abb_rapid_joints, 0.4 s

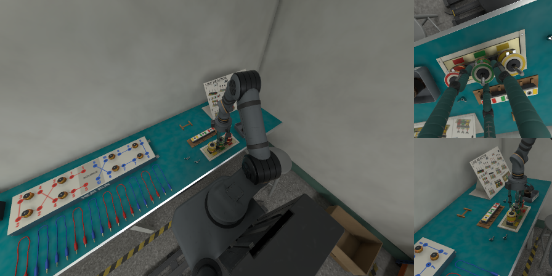R joints 86 -66 44 110 -7 30 -53, 413 -280 72, 1 0 -100, -42 91 -1, 54. Torso joints 802. Camera 1 126 829, 50 -35 -79, -58 -82 0
MoveAbsJ [86.1,-66.1,44.2,109.6,-7.2,29.5,-52.7], vmax, fine, tool0;
g_MoveTo 53.9;
Set_torso [802.0];

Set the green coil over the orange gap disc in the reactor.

MoveAbsJ [86.1,-66.2,44.2,109.8,-7.2,29.3,-52.6], vmax, fine, tool0;
g_MoveTo 68.1;
